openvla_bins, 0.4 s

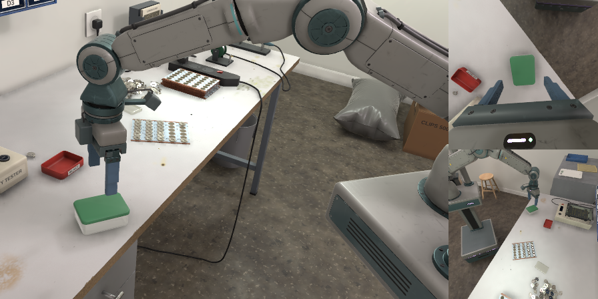R -227 45 848, -15 85 51, 51 51 -70, 88. Camera 1356, 14 -85 -51

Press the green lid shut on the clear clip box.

done
